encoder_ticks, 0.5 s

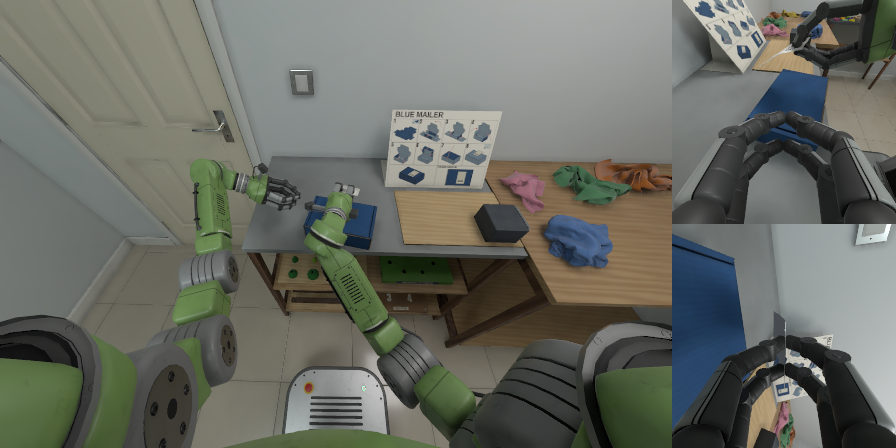R joints -37 -14 52 82 -27 -81 68, 614 -21 1044, 92 -20 -34, 33 -7 94, 0, tips 18 -3 146, 18 7 146, -18 5 146, -18 -5 145. L joints 18 28 33 42 115 -135 57, 629 147 1003, 9 -88 -47, -99 -10 0, 0, tips 19 8 146, 18 -5 146, -18 -7 146, -18 6 146. Torso joints 698. Base. Camera 109 7 1537, 61 0 -79, 1 -100 0
1632,1890,2638,2978,1744,1128,2820,0,18,-3,146,18,7,146,-18,5,146,-18,-5,145,2248,2371,2427,2524,3355,506,2701,0,19,8,146,18,-5,146,-18,-7,146,-18,6,146,698,0,0,2048

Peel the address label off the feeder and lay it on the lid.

1646,1901,2614,2957,1727,1163,2831,0,18,13,137,19,-18,132,-18,-19,132,-18,14,135,2224,2382,2417,2518,3344,520,2690,0,19,5,144,18,-2,145,-18,-4,144,-18,3,144,698,0,-1,2048
